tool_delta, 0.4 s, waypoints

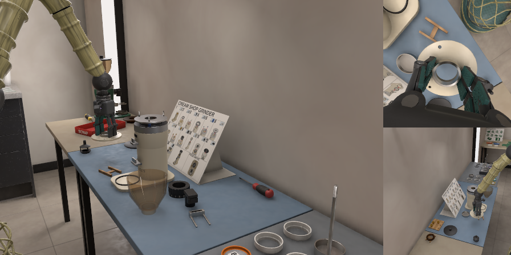R -394 438 1513, -1 100 0, -89 -1 45, 60. Base. Camera 594, 0 27 96, 100 1 0

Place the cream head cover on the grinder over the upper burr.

R515422377501500502470 B500500500
